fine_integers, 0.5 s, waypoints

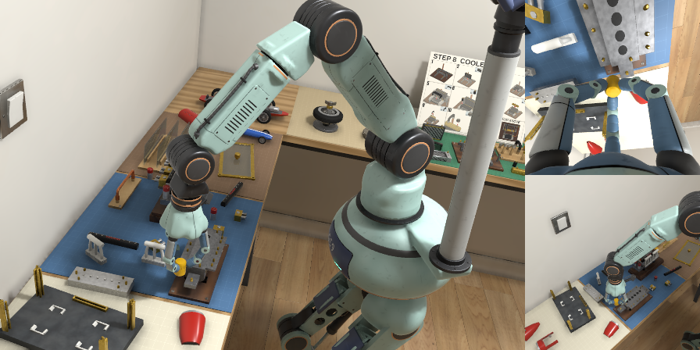R 475 118 95, 2 0 -100, -39 92 -1, 20, tips 0 -17 146, 16 9 146, -16 9 146. Base. Camera 589 962 851, -25 -81 -52, -97 21 14
47478,11831,9476,-6194,30616,-105,1964,0,-1707,14628,1578,930,14611,-1554,922,14605,0,0,0

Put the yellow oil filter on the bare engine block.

44865,12525,9291,-6343,30680,43,481,0,-827,14231,343,196,13981,-484,239,13998,-22,1,0
